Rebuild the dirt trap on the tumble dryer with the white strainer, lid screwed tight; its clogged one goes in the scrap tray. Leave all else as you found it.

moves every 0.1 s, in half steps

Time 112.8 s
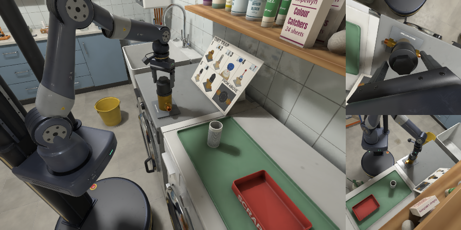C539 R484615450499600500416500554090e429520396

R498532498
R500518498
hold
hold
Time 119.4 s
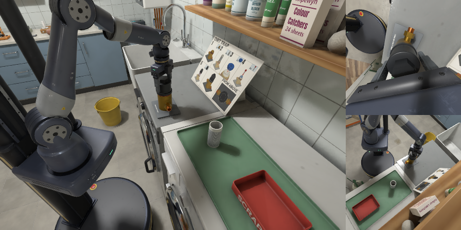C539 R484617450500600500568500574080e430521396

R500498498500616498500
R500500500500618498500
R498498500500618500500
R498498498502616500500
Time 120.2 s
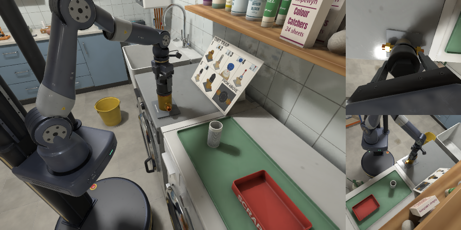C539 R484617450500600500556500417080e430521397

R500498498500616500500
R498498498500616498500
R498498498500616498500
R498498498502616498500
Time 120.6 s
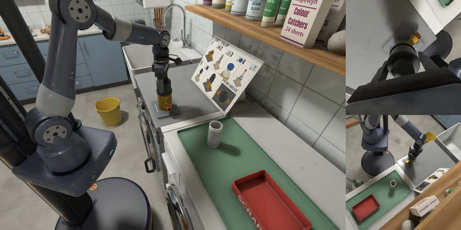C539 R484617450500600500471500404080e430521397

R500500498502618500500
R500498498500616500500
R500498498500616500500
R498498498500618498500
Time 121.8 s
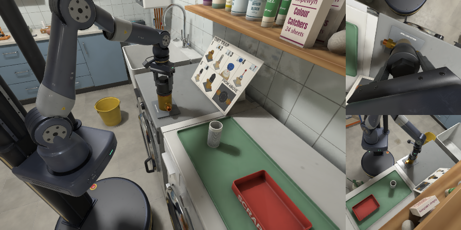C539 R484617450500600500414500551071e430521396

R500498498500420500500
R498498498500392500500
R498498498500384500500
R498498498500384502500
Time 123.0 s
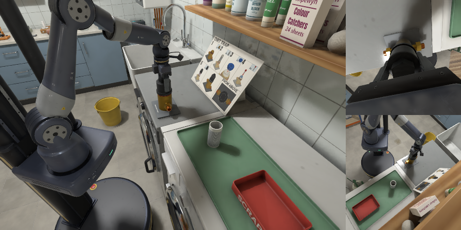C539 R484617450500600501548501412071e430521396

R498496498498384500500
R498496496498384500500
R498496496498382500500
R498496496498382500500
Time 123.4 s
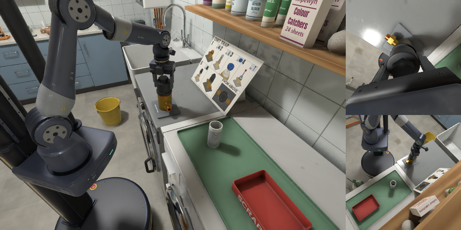C539 R484617450499600501598501482071e430521396

R498496496498382498500
R498496496498382498500
R500496496498384498500
R500496498498382498500
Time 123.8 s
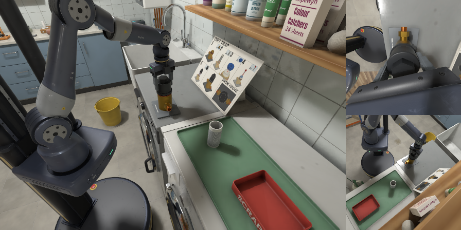C539 R484617450499600500576500565071e430521396

R500496498500382498500
R500496498500382500500
R500496498500384500500
R500494498500382500500
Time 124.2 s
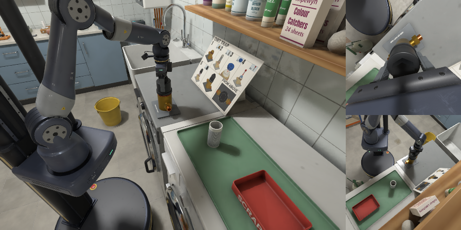C539 R484617450500600500496500600071e430521396

R500494498500384500500
R500494498500414500500
R500496498500462500500
hold
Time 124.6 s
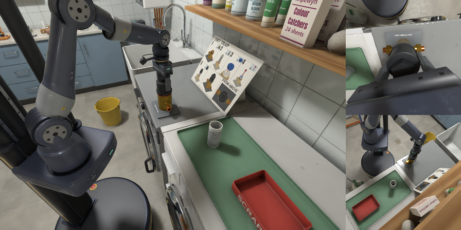C539 R484617450500600500448500585071e430521396

hold
R500498498
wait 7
R500498498500500500510
R500498498500500500509
hold
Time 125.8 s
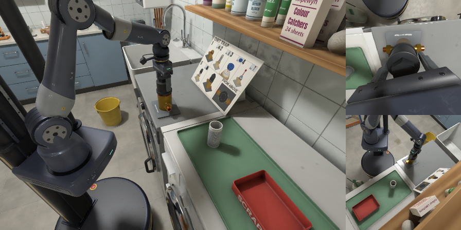C539 R484616450500600500448500585080e430521396

R498500498
R498500498500502500500
R498500498500536500500
R498498498500584500500
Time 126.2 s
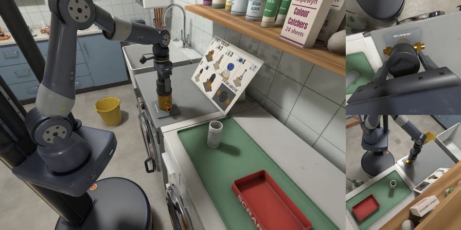C539 R484617450500600500466500594080e430521396

R498498498500610500500
R498498498500616500500
R500498498500616500500
R500498498500618498500
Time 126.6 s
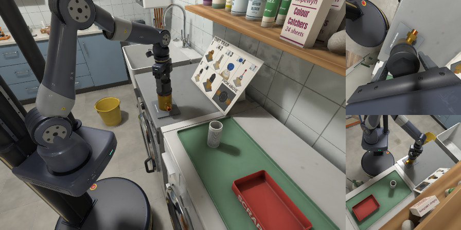C539 R484616450500600500552500586080e430521396

R498500498500618498500
R498500498500616500500
R500498498500618500500
R500498498500618500500
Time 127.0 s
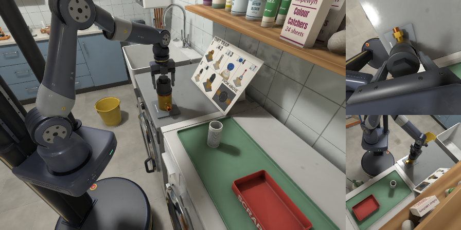C539 R484617450500600500599500513080e430521396

R498498498500618498500
R498498498500616498500
R498498500502618500500
R500500498502616500500
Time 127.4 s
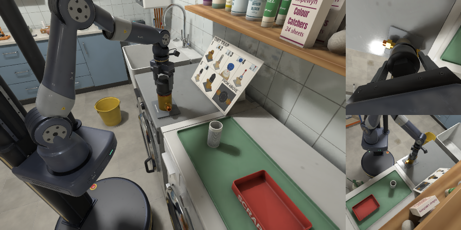C539 R484616450500600500572500431080e430521396

R500500498500618500500
R498498498500618500500
R498498498500618498500
R500498498500616498500
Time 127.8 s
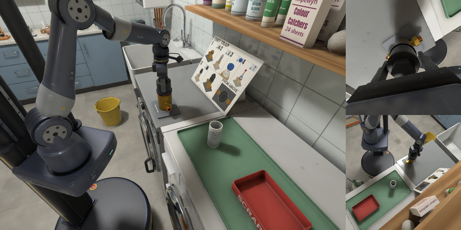C539 R484616450500600500490500400080e430521396

R500498498500616500500
R498500498502616500500
R498500498502616498500
R500498498500616498500
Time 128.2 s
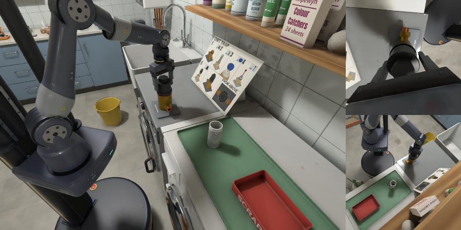C539 R484617450500600500417500445080e430521396

R500498500500618500500
R498498500500618500500
R498498498500616498500
R498498498500616498460
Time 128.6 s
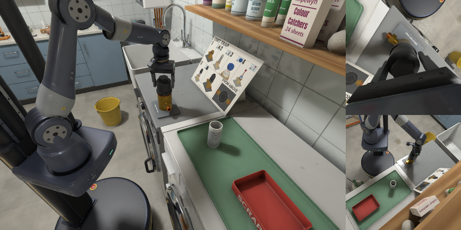C539 R484616450500600500405500530080e430521396

R500498498502582500460
R500500498500536500460
R498500498500506500490
R498500498500498500490
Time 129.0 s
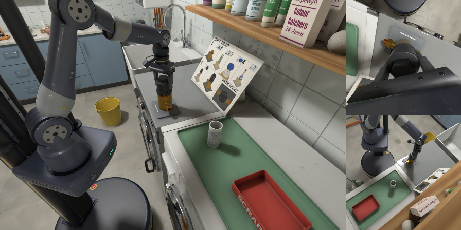C539 R484616450500600500416500554071e430521396

R498498498500464500490
R498498498500416500500
R498498498500388500500
R498498498500384500500
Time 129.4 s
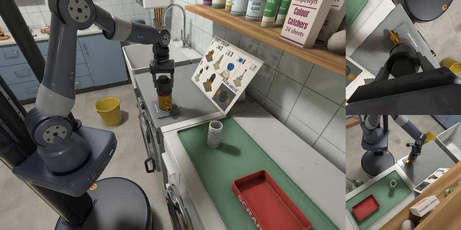C539 R484616450500600500400500493070e430521396

R498498498500382500500
R498498498500382500500
R498498498500382500500
R500498498498384500500
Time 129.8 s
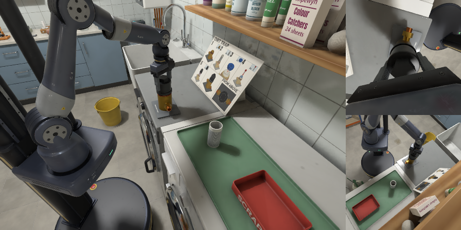C539 R484616450500600500443501418070e429521396

R500498498498384500500
R500498498498382500500
R500498498498384500500
R500498498498384500500
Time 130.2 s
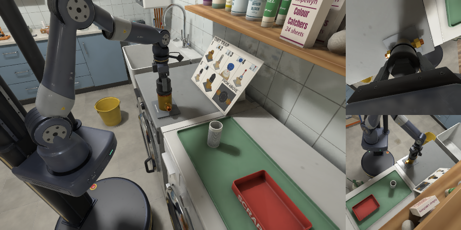C539 R484616450500600501528501404070e429521396

R500498498498382500500
R500498498498382500500
R500498498498384500500
R498496498498384500500
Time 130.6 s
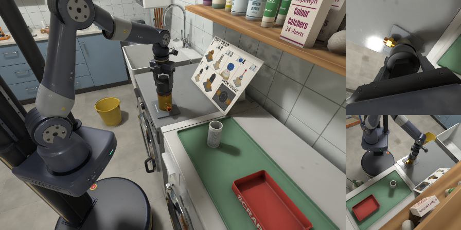C539 R484616450500600501593501463070e430521396

R498496498498382500500
R498496498498382500500
R498496498498384500500
R498496498498384500500
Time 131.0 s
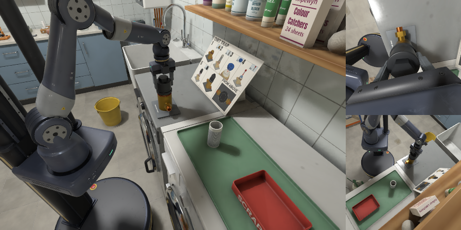C539 R484616450499600501587500549070e430521396

R498496498498382500500
R498496498498384500500
R498496498498382500500
R498496498500382500500
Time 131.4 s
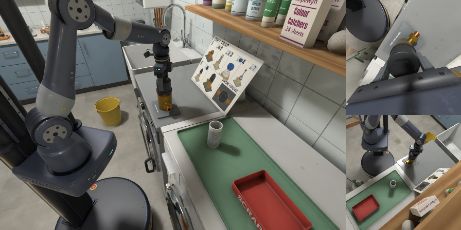C539 R484616450500600500515500599070e430521396

R498496498500384500500
R498496498500386500500
R498496498500420500500
R498496498500466500500
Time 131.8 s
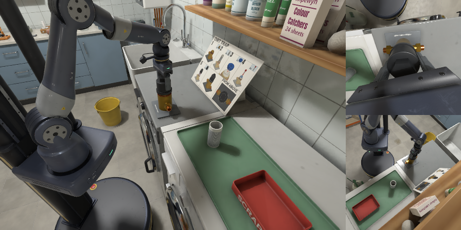C539 R484616450500600500449500586070e430521396

hold
hold
R498498498
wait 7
R498498498500500500510
hold
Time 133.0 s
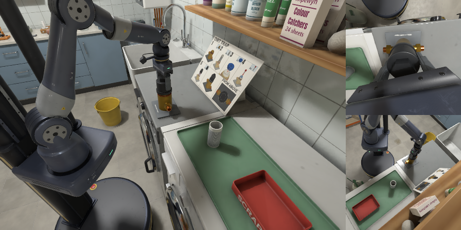C539 R484616450500600500448500586075e430521396

hold
hold
R500500498500502500500
R500500498500536500500
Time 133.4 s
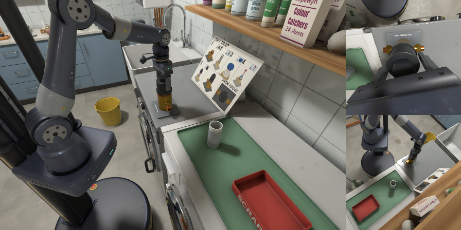C539 R484616450500600500452500588080e430521396

R500500498500580498500
R498498498500604498500
R498498498500610500500
R500498498500610500500
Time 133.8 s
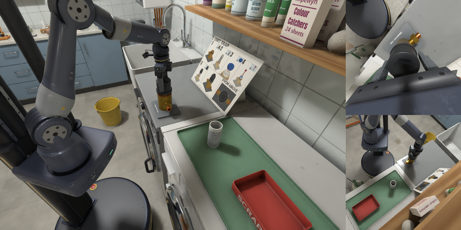C539 R484616450500600500527500596080e430521396

R500500498500608500500
R498498498500608498500
R498498498500608498500
R498498498500610500500
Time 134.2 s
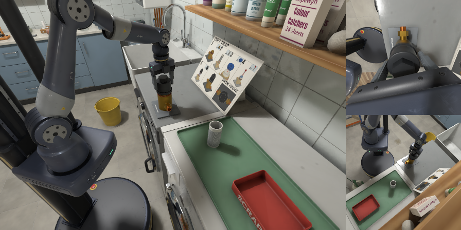C539 R484616450500600500590500544080e429521396

R500500498500604500460
R500500498500570500460
R498498498500528500460
R498498498500506500490
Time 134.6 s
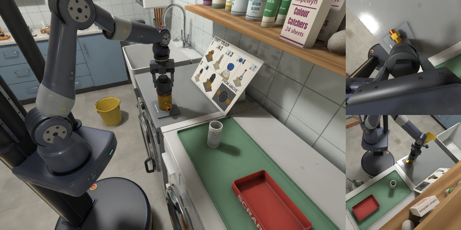C539 R484616450500600500600500504071e430521396

R498498498500496500490
R498496498500464500490
R498496498500426500500
R498494498500406500500
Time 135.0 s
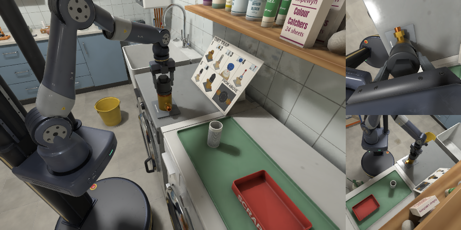C539 R484616450500600500592500540071e430521396

R498494498500402500500
R498492498500400500500
R498492498500400502500
R498490498500400502500
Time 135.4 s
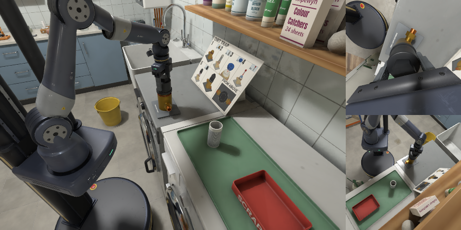C539 R484616450500600500538500592071e429521396

R498490498500402502500
R498488498498402502500
R498488498498404502500
R498490498498434500500
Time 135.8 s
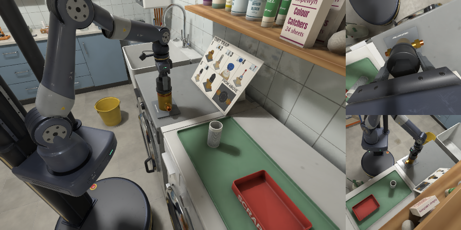C539 R484614450500600500469500595071e429521396

R500498498500474500500
hold
hold
R498484498500492500500
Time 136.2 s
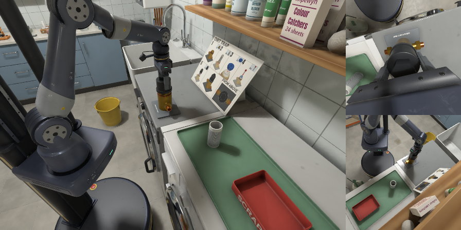C539 R484614450500600500463500593071e429521396

R498468498500482500500
R498452498500482500500
R500442498500486500500
R508444498500498500500
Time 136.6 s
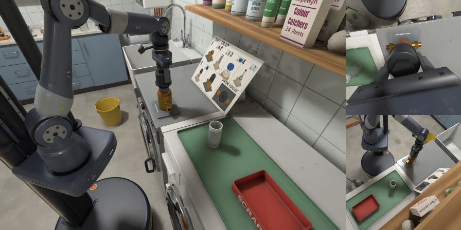C539 R484603450500600500452500588071e427519394

R518452495500514500500
R534476494500530500500
R550502491500542500500
R562518491500552500500
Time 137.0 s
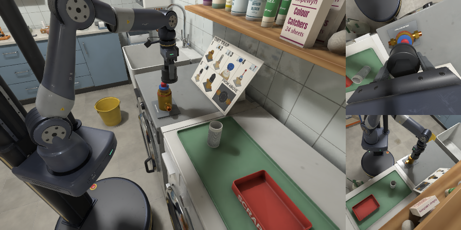C539 R493600449500600500476500597071e431521394

R567522488500560500500
R569526488500562498500
R570528490500562498500
R566532490500560498500
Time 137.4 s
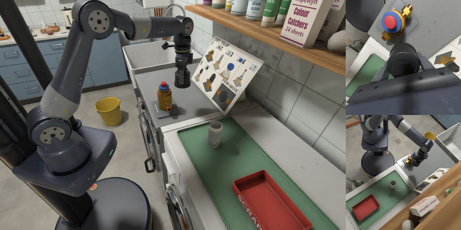C539 R509607447499600500524501597071e442528397

R561540489500562498500
R556552491502562498500
R548564491502562498500
R534578494500558498500
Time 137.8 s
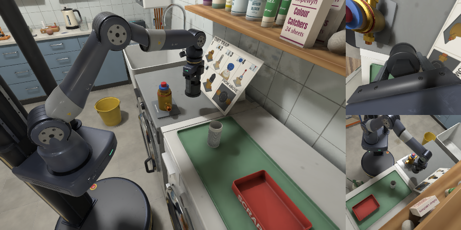C539 R521620445500600500565500576071e452538400

R524588495500554500500
R512588495500546500500
R502580498500536498500
R496560498500526498500
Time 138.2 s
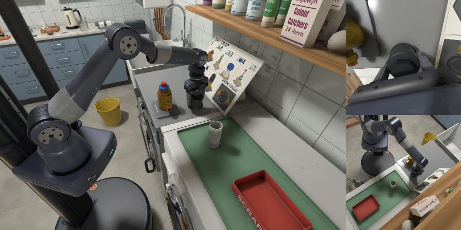C539 R523639445500600500586500551071e458546402

R496538498500516500500
R498516498
hold
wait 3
R498500500
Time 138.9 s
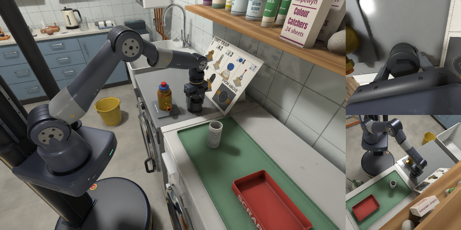C539 R523642445500600500588501547071e459548403

R498506500
R498508498
R496508498
R498498498
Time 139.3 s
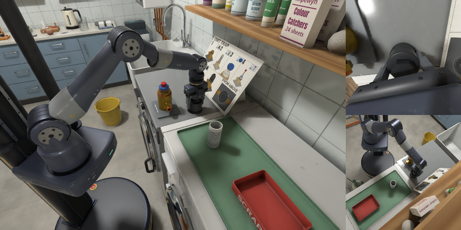C539 R523644445500600500588500547071e459549403

hold
hold
hold
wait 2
R496498498500500500518
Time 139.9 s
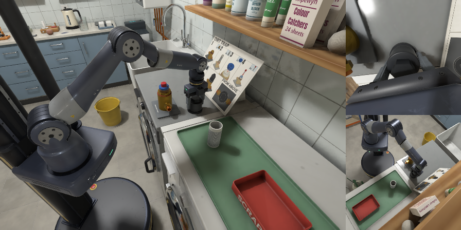C539 R524644445500600500588500547071e459549403

hold
hold
hold
R498496498500502500500
